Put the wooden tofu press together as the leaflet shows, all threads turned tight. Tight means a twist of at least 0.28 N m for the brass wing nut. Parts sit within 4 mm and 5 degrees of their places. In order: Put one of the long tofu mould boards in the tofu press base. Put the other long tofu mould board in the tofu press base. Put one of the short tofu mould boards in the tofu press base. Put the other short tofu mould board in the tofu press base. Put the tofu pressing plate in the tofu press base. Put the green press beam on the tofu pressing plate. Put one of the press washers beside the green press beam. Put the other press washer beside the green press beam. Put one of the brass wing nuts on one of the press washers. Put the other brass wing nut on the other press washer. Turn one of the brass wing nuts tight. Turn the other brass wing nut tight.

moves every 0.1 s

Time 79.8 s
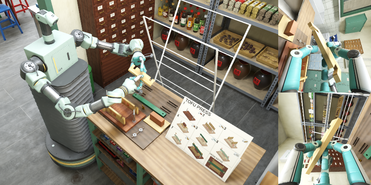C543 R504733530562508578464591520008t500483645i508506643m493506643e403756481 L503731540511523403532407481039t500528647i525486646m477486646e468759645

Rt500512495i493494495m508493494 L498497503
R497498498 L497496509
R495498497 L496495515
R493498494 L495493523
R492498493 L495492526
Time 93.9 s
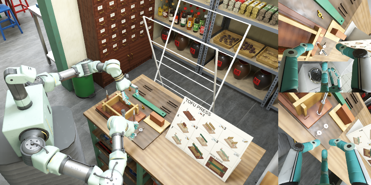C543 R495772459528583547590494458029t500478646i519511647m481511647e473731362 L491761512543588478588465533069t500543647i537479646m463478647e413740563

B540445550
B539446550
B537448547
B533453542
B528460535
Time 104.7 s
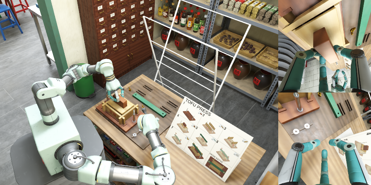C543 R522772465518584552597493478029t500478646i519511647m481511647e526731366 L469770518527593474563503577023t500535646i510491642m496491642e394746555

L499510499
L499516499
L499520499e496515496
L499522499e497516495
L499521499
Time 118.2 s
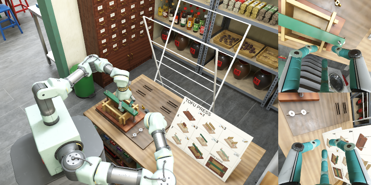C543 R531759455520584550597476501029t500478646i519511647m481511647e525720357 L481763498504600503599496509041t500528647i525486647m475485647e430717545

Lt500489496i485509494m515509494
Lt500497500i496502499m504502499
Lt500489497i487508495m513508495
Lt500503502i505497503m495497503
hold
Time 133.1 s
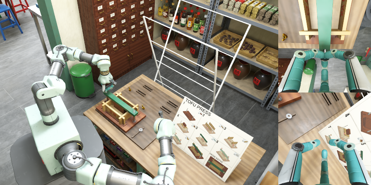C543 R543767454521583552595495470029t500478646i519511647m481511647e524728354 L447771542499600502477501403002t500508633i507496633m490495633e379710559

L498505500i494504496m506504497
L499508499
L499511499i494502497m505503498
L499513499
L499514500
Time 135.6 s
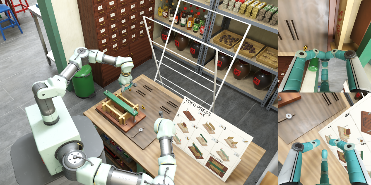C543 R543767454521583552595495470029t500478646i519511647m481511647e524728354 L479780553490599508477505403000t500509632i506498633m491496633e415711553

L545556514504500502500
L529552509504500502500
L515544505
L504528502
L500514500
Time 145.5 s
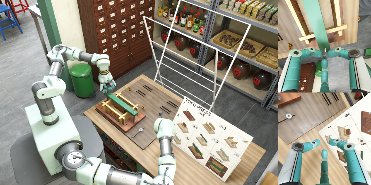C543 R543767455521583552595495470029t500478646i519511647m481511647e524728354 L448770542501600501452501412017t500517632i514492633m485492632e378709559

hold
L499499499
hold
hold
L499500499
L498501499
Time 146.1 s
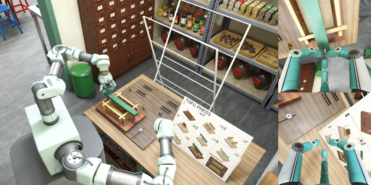C543 R543766454521583552595495470029t500478646i519511647m481511647e524728354 L447770542501600501452501412017t500517632i514492633m485492632e378710559

L498503499
L498504499
L499506499
L499508499
L500509499
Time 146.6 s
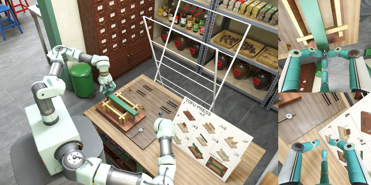C543 R543766454521583552595495470029t500478646i519511647m481511647e524728354 L447773542501600501452501412017t500517632i514492633m485492632e378711559

L499509499
L499508499
L499505499
hold
L500500499
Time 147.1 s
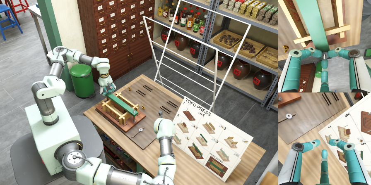C543 R543766454521583552595495470029t500478646i519511647m481511647e524728354 L447776542501600501452501412017t500517632i514492633m485492632e378712559

hold
hold
Lt500499500i497501499m502501499
Lt500501500i499500500m501500500
Lt500502500i501499500m499499500
Lt500503500i503498500m497498500
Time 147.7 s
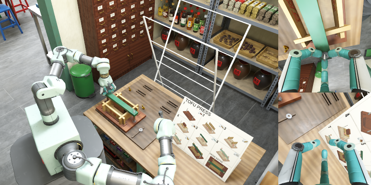C543 R543766454521583552595495470029t500478646i519511647m481511647e524728354 L447776542501600501452501412019t500518632i514492633m485491632e378712560

Lt500504500i505497500m496498500
Lt500504500i505497500m496498500
hold
Lm498499500
hold
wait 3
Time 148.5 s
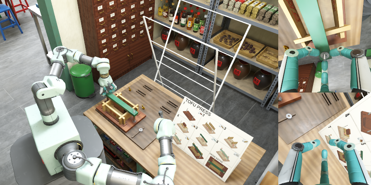C543 R543766454521583552595495470029t500478646i519511647m481511647e524728354 L447776542501600501452501412030t500523632i520489633m480489632e378712560

L499491499
L499477499
L501459498500502500500t500502500i501499500m499499500
L504444494500504500500
L511437486500508500500
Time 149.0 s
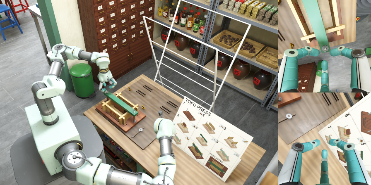C543 R543766454521583552595495470029t500478646i519511647m481511647e524728354 L448763542501600501450501413032t500524632i521488633m479488632e379708559

L522436475500512500500
L534445463500515501500
L543459453500518501500
L549476446500519501500
L552491443500519500500
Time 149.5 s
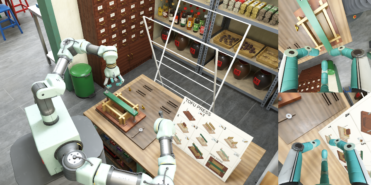C543 R543767454521583552595495470029t500478646i519511647m481511647e524728354 L464745525500600501432501427033t500525632i521488633m479488632e397694554

L553504442500518500500
L552514443500518500500
L551522444500517500500
L549530447500517500500
L547537449499516500500
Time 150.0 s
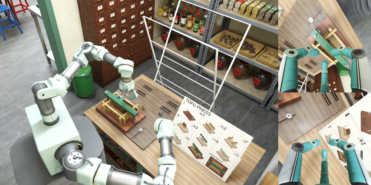C543 R543767454521583552595495470029t500478646i519511647m481511647e524728354 L486753503500600501415500447033t500525632i521488633m479488632e426694543

L544544453499516499500
L540551457499515499500
L535557462500514499500
L528563469500513499500
L521567476500512500500
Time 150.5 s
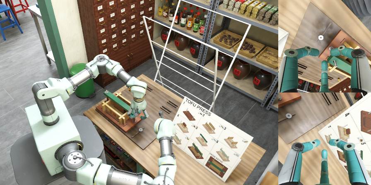C543 R543767454521583552595495470029t500478646i519511647m481511647e524728354 L502776486500600501406500465033t500525632i521488633m479488632e446707530

L514564484499509499500
L507556491499506499500
L502539497500503499500e506531495
L498521499
L498507500
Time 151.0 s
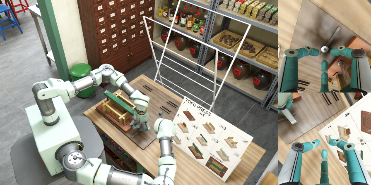C543 R543767454521583552595495470029t500478646i519511647m481511647e524728354 L505795483500600500404500472033t500525632i521488633m479488632e451721526

hold
hold
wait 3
L498499501
L498499502
hold
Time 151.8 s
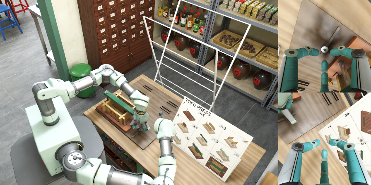C543 R543767454521583552595495470029t500478646i519511647m481511647e524728354 L505795483500600500404500472033t500525632i521488633m479488632e451722526

hold
hold
L498507500
L498516500
L498521500
L499519500t500495500i496502500m503502500
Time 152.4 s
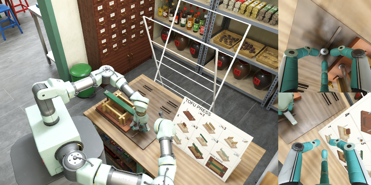C543 R543767454521583552595495470029t500478646i519511647m481511647e524728354 L505799483500600500404500472033t500525632i521488633m479488632e451724526

L499512500t500494500i495503500m504502500
Lm504502500
Lt500497500i495503500m504502500
Lt500497500i495503500m504503500
Li495503500m504503500
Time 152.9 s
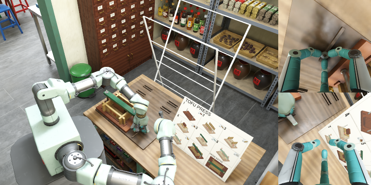C543 R543767454521583552595495470029t500478646i519511647m481511647e524728354 L505803483500600501404500472019t500518632i514492633m484491633e452726526

Lt500497500i495503499m504503500
Lt500500499i498501498m502501498
L498500501t500497497i496503496m504502496
hold
Lt500497498
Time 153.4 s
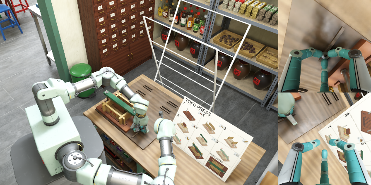C543 R543767454521583552595495470029t500478646i519511647m481511647e524728354 L505803483500600500404500472017t500518632i513493633m486491632e451726526

L499496500t500498499i497501498m502502499
L499493500
L499488500
L498485500
L498481500
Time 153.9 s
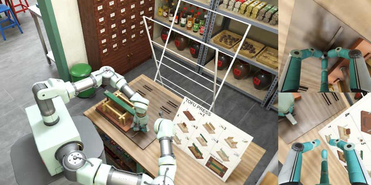C543 R543767454521583552595495470029t500478646i519511647m481511647e524728354 L505801483500600501404500472017t500518632i513493633m485491632e451725526

L498479500
L499483500
Li497502498
hold
Lm503503498
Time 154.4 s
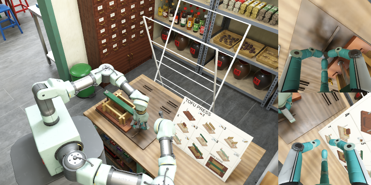C543 R543767454521583552595495470029t500478646i519511647m481511647e524728354 L505795483500600501404500472017t500518632i513493633m485491632e451721526

Li496502498
hold
L498491502
L496479504
L494461508499500500500t500497498
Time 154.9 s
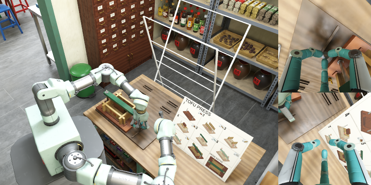C543 R543767454521583552595495470029t500478646i519511647m481511647e524728354 L505793484500600501404500472017t500518632i513493633m485492632e451719527

L491446511
L488435515e483463514
L486431518499500500500
L482434523498499500500
L479441529497499500500
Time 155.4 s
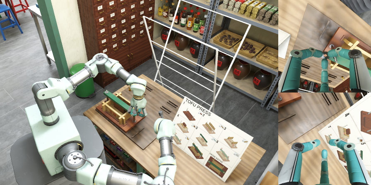C543 R543766454521583552595495470029t500478646i519511647m481511647e524728354 L501768490500600499404500472017t500518632i513493633m485492632e444704532

L479465528497499500500m503503498
L484499521
L490525512
L495533505499500500500
L498525502
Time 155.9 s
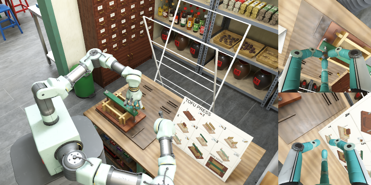C543 R543767454521583552595495470029t500478646i519511647m481511647e524728354 L495766498500600496404499471017t500518632i513493633m485492632e436703539

L499514500
L499506499
hold
L498501500
hold
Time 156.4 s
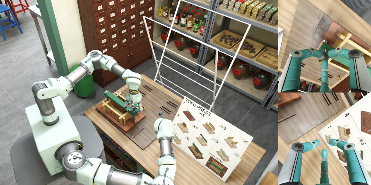C543 R543766454521583552595495470029t500478646i519511647m481511647e524728354 L495770498501600496404499471017t500518632i513493633m485492632e436706539

hold
L499499500
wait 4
L498499499
L498501499
L498504499
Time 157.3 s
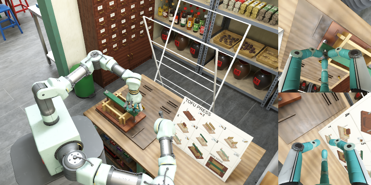C543 R543767454521583552595495470029t500478646i519511647m481511647e524728354 L495771497501600496404499471017t500518632i513493633m485492632e436706539

L499507500
L499508500
L499509500
L499509500
L498508500
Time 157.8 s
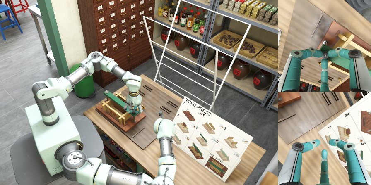C543 R543767454521583552595495470029t500478646i519511647m481511647e524728354 L495775497501600496404499471017t500518632i513493633m485492632e436709540

L498506500
hold
hold
L499499500
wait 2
Lt500498499i498501499m501502499
Lt500501500i499500500m501500500
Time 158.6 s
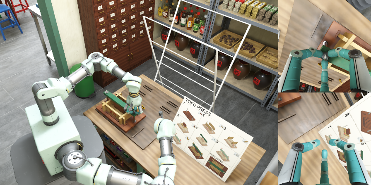C543 R543767454521583552595495470029t500478646i519511647m481511647e524728354 L495776497501600496404499471017t500518632i513493633m485492632e436710540

Lt500502500i501499500m499499500
Lt500503500i503498500m497498500
Lt500504500i505498500m496498500
Li506496500m496498500
Lm497498500
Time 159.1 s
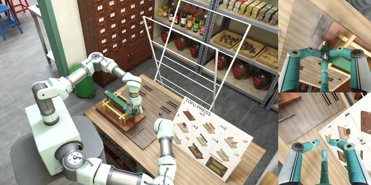C543 R543767454521583552595495470029t500478646i519511647m481511647e524728354 L495776497501600496404499471024t500522632i516491633m483490632e436710540

Li503498500
hold
hold
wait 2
L499490500t500501500i501499500m499499500
L499475500
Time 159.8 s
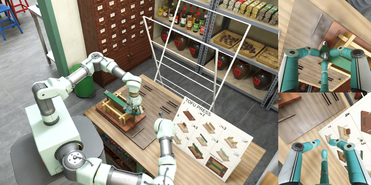C543 R543767454521583552595495470029t500478646i519511647m481511647e524728354 L495775497500600496404499471031t500523632i520488633m480488632e436709540

L497466512501493500500
L494469534501482501500
L492482558501472501500
L490497574501469501500
L489510582501469501500
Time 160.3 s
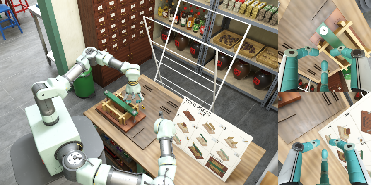C543 R543766454521583553595495470029t500478646i519511647m481511647e524728354 L493766512501600497414499448032t500524632i521488633m479488632e429704544

L489517583501471501500
L489521582501472501500e478519516
L489523581501473501500e481522513
L489526580502473501500
L489529579502473500500
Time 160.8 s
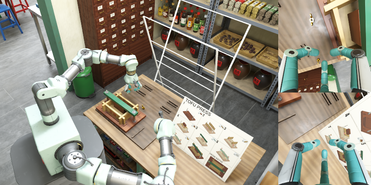C543 R543767454521583552595495470029t500478646i519511647m481511647e524728354 L488777550500600498445498416032t500524632i521488633m479488632e418711551

L490532577502473500500
L491536574502472500500
L492539561502474500500
L494540542502479500500
L496532522501486500500
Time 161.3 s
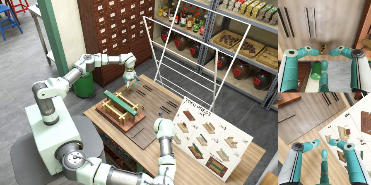C543 R543767454521583552595495470029t500478646i519511647m481511647e524728354 L485792576500600499479499402032t500524632i521488633m479488632e419721551

L498519508501493500500
L499507501
hold
hold
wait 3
L499498497
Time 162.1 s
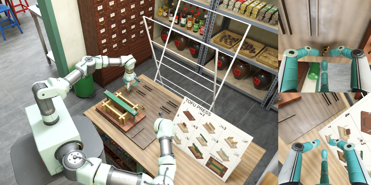C543 R543767454521583552595495470029t500478646i519511647m481511647e524728354 L485796578500600500483500402032t500524632i521488633m479488632e420724551

hold
L499498497
hold
hold
L499509498t500499500i499501499m501501500
L499518498m500501500
